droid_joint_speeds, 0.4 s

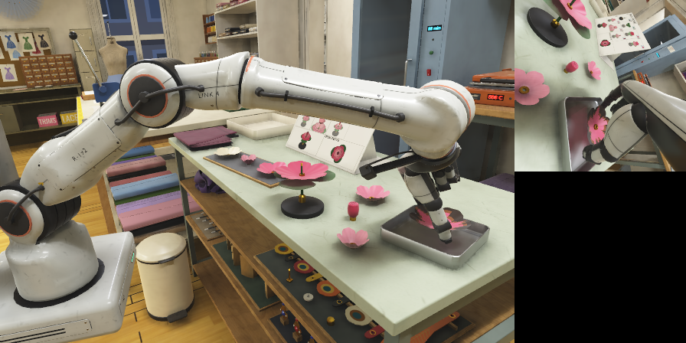R joints 22 49 54 24 78 -138, 830 -152 56, 37 -7 -93, 32 94 6, 70, tips 22 6 177, 21 130 178, 9 64 89, -14 61 79, -31 59 72. Torso joints 405. Base. Camera 364 -680 398, 19 92 -34, 97 -22 -6

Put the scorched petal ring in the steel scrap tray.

[0.00, 0.00, 0.06, 0.05, -0.06, -0.03, 0.60, 0.000, 0.000, 0.000, 0.000, 0.000, 0.000, 0.000, 0.000, 0.000, 0.000, 0.000, 0.000, 0.000, 0.000, 0.000, 0.000, 0.000, 0.000, 0.000]
